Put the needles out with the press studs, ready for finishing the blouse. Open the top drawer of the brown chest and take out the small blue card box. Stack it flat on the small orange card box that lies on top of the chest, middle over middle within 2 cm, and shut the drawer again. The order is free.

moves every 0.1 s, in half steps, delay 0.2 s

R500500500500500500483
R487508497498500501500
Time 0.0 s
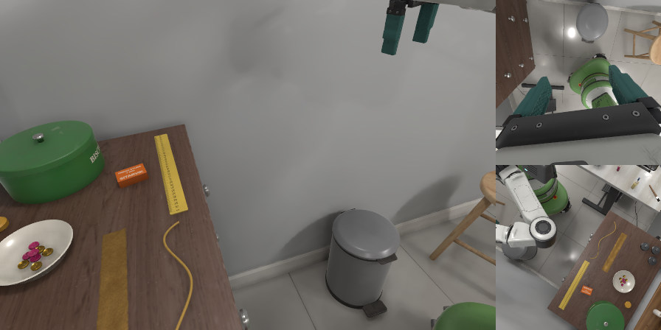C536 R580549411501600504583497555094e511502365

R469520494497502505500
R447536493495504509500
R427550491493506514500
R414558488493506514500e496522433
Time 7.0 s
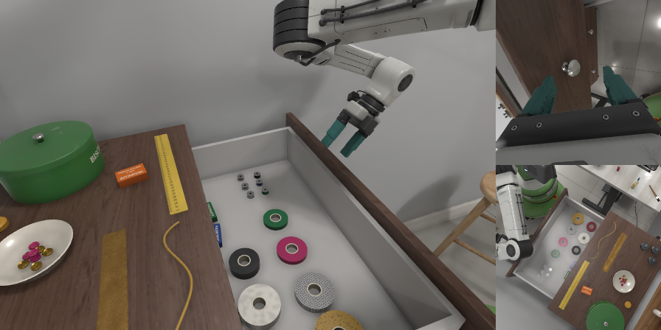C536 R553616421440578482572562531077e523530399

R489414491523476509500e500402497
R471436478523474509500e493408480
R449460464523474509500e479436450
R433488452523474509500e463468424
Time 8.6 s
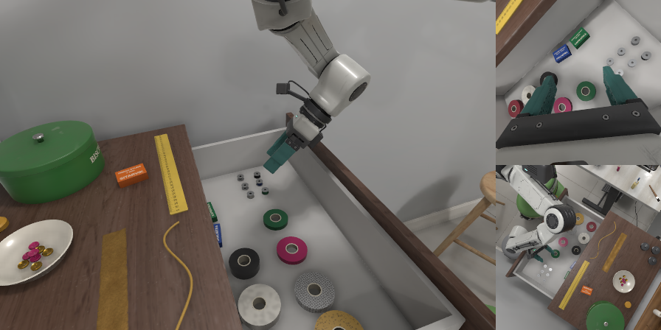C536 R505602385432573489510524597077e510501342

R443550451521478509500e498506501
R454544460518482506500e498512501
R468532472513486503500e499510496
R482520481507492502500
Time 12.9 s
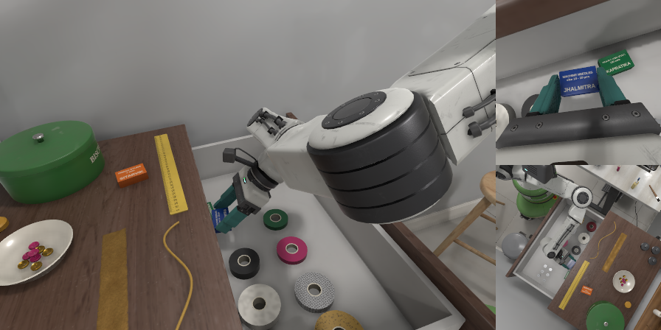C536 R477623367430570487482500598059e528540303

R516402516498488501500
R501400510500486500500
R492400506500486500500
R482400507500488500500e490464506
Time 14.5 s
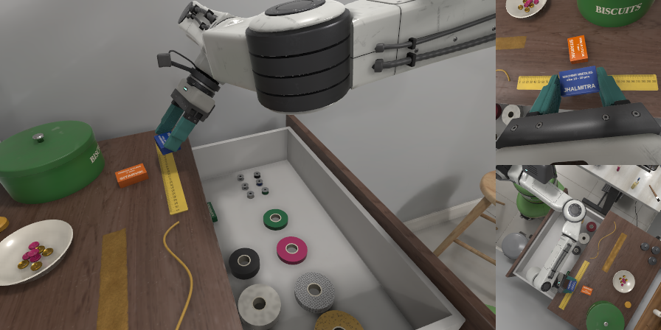C536 R451581383438570465451500587059e513525326

R480502488
R458506475
R438508463
R430510460
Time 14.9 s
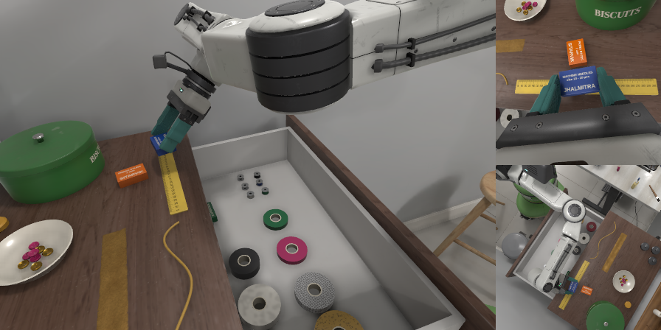C536 R447582382437569465451500587059e513525326

R437518462
R450526469500500500500
R470528483
R488524495
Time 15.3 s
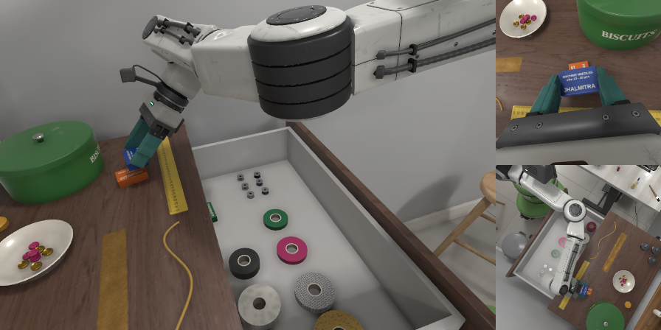C536 R434585374438570465451500587059e514526325

R499516498
hold
hold
hold
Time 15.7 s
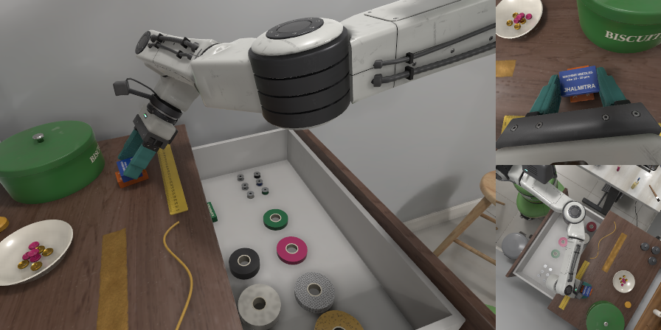C536 R431589372437570465451500587059e514529326

R501500502500500500512
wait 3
R500498500
hold
R503496500
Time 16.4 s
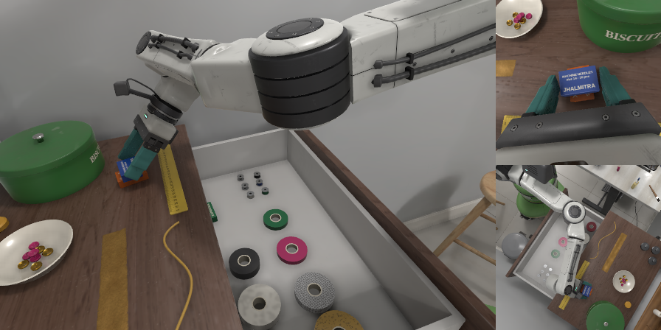C536 R431590372437570465451500587071e514529326

R515484508
R533470517
R555464532500502500500
R576468543500506500500
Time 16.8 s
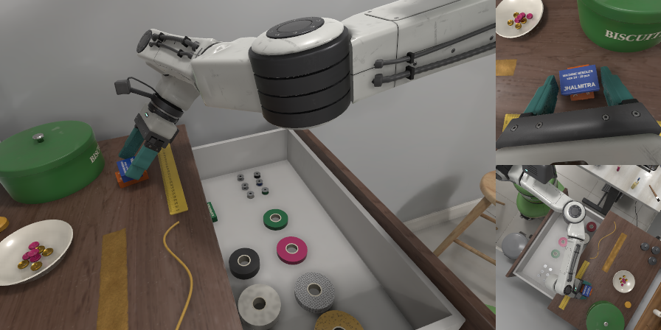C536 R433587374437569465451500587071e514528326

R586480553500508497500e499486498
R590494555500510497500e498496507
R593504558500512497500e496500514
R594508556500512497500e495506519
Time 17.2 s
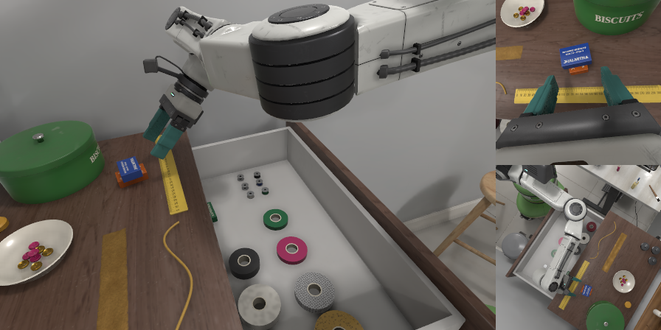C536 R447582381436570467454500589071e514525324

R593506558500510497500
R593504558502512496500
R593504558500512497500
R592504556500512497500e490498550
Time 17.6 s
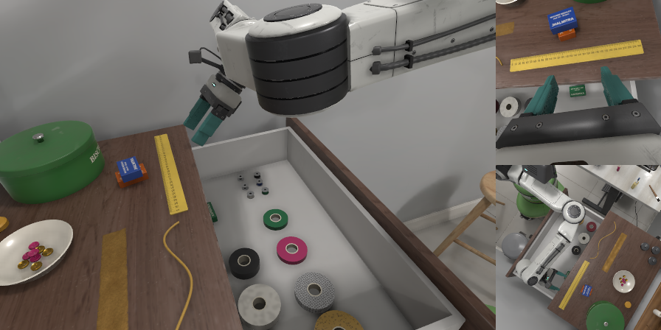C536 R467583393435571473462500592071e513526328

R593506558500512497500e484466565
R592504556500512497500e482440575
R593504558502512496500e487434587
R592504556500510494500e492436596
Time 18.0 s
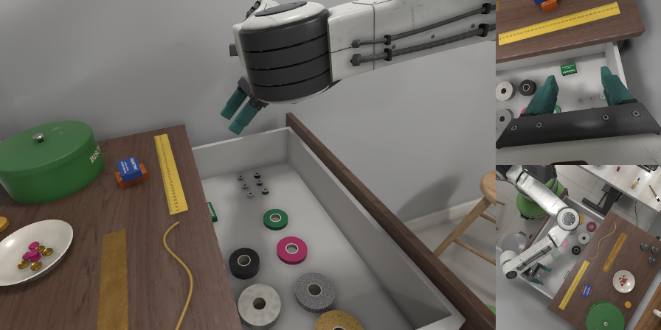C536 R486584406434572479470500596071e511525338

R593504555499510496500
R593504558500512497500
R593506558502512496500
R592504556502512496500
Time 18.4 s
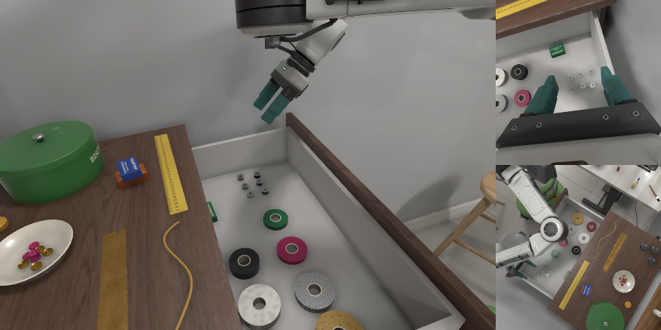C536 R506585418434574485478501598071e509514357

R593504555500512497500
R592506556500512497500
R589520556500510497500
R581538550500510497500e547434625
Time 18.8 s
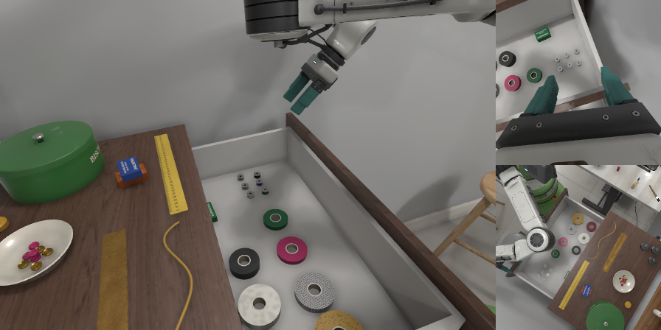C536 R526586430435575491487500599071e512519374

R556566536502508499500e557398630
R529580522502504499500
R508590506
R499580498
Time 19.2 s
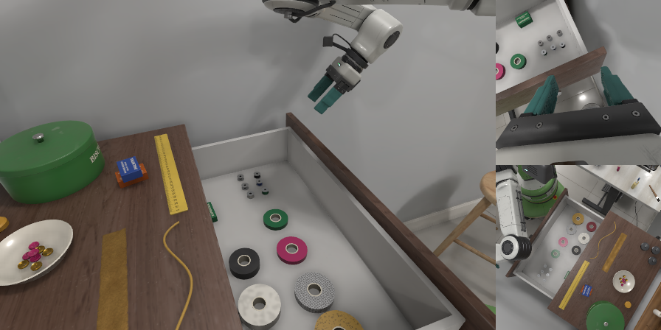C536 R542594440435576497495500600071e521511398

R496554498
R497536500
R497518500
hold
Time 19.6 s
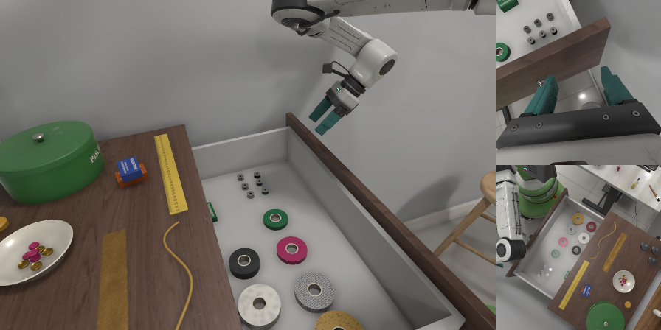C536 R543610441436577497495500600071e524521402

R500498500
hold
hold
hold
R485500494
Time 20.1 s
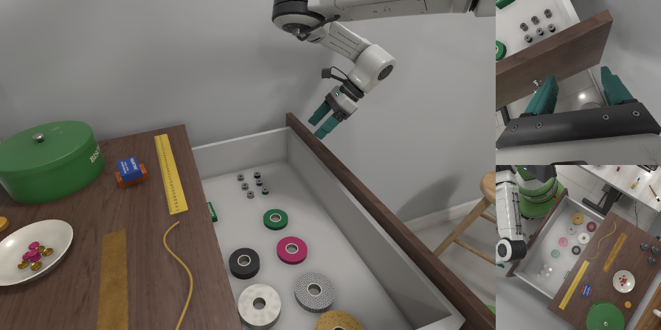C536 R542613441436577497495500600071e524522402

R470500489
R460498487
R454498486
R436500480
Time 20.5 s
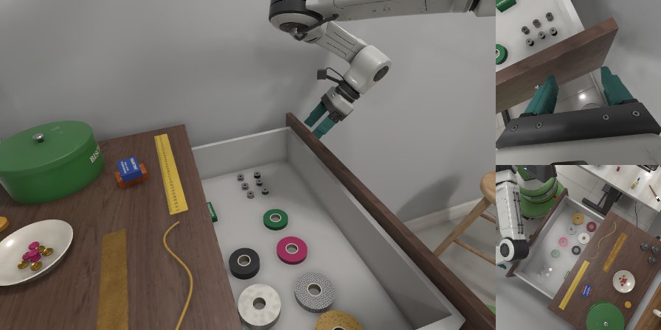C536 R538613439436577497495500600071e523521399

R403500472
R382500466
R377500462e469464429
R377500462
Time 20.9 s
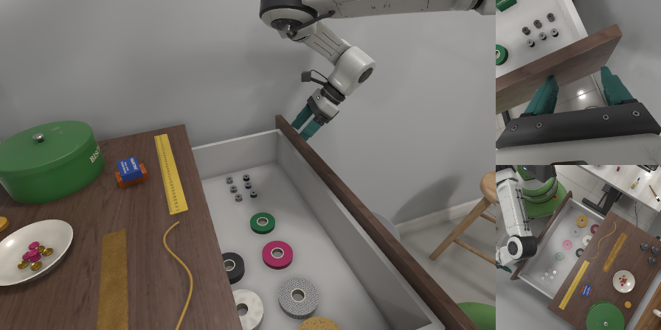C536 R526613436437578496494500600070e518518391

R381500464
R381500464
R380500463
R378500464e489482447
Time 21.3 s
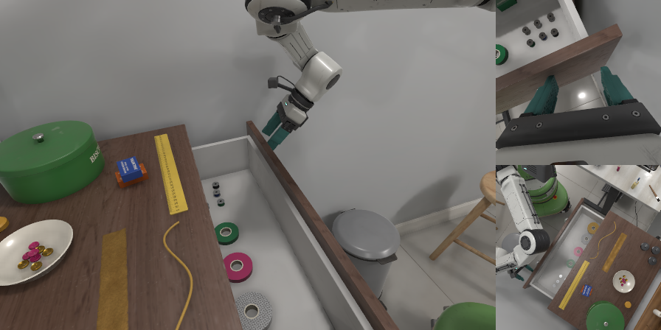C536 R504613429437578496494500600070e513513377

R380500463e491486452
R381500464e494488455
R384500464e493508448
R394500467e493520445
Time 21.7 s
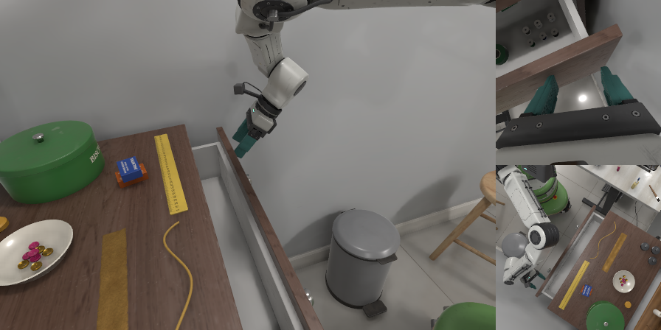C536 R482613422437578496494500600070e510509366

R409500472e494520458
R427500478
R443500482
R456500488
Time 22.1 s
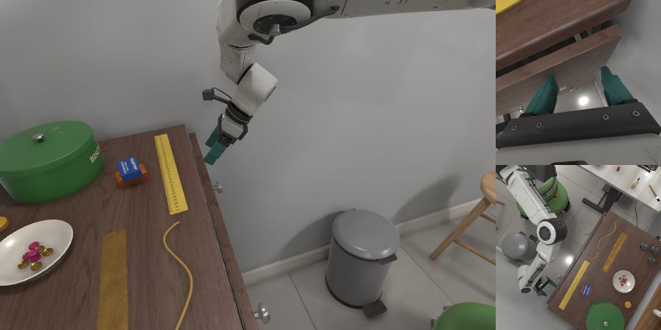C536 R464613416437578496494500600071e509512357

R460500489
R463500490
R465500490
R469500492
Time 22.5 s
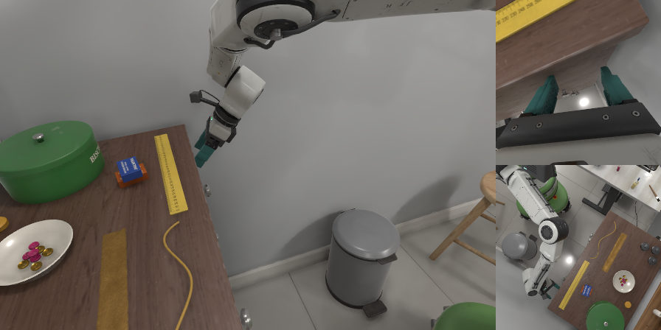C536 R458613414437578496494500600070e509513356

R469500492500506506500
hold
R472500492
R474500493500508506524
R487498497500506506500
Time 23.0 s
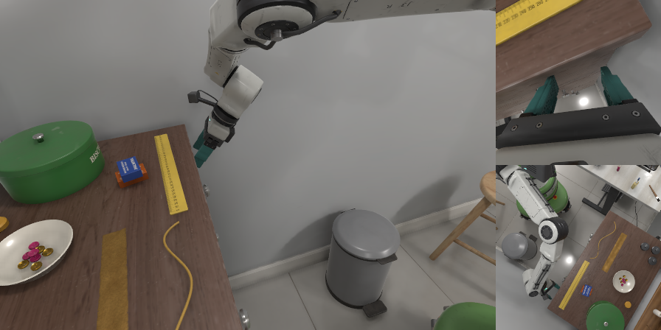C536 R458613414438578495492500600070e509513356

R508496504500506503500
R540490513500504500500
R572484523500500500500
R583474530500500500500
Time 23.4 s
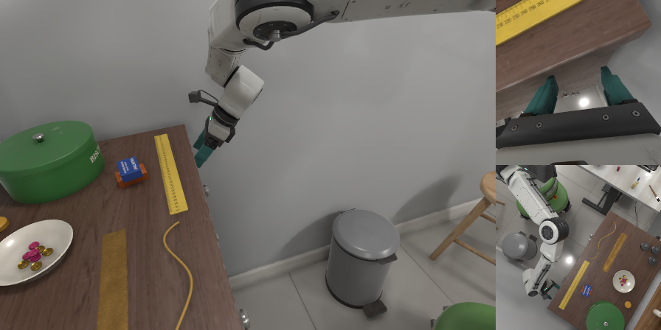C536 R459612414437578495493500600071e509513355

R577464527e502466524
R564462520
R548466514
R531474508
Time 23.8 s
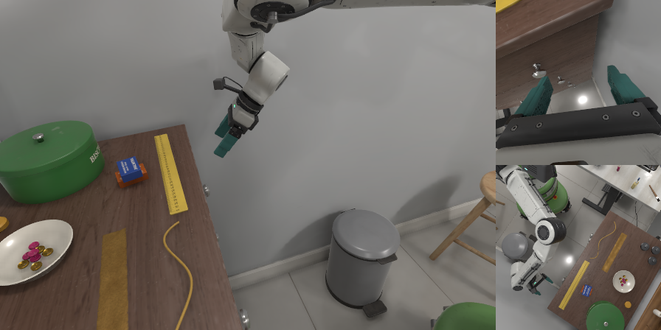C536 R475606420437578496493500600094e509508358

R521484506
R511492504
hold
hold
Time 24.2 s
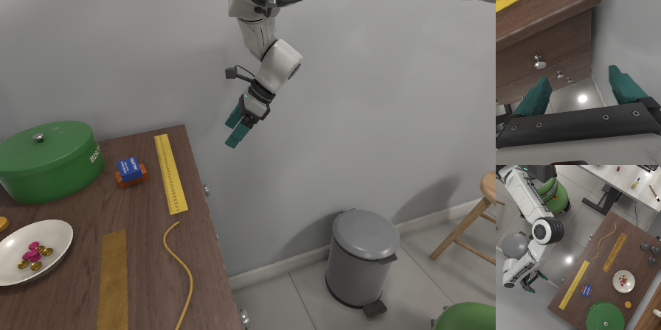C536 R482601422437578495493500600094e510504360

hold
hold
hold
hold
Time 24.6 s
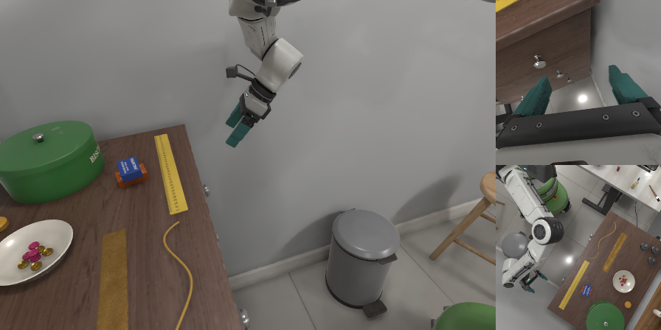C536 R482601422437578495493500600094e510504361

hold
hold
hold
hold
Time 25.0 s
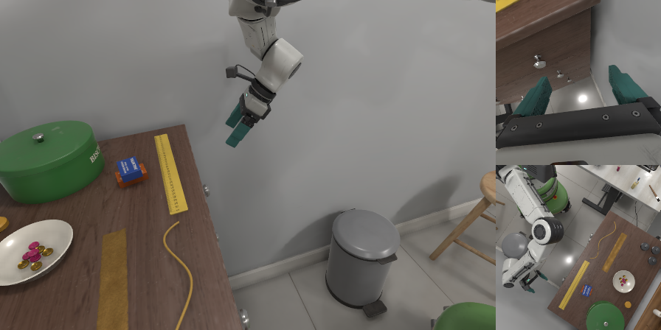C536 R482601422437578495493500600094e510504361

done
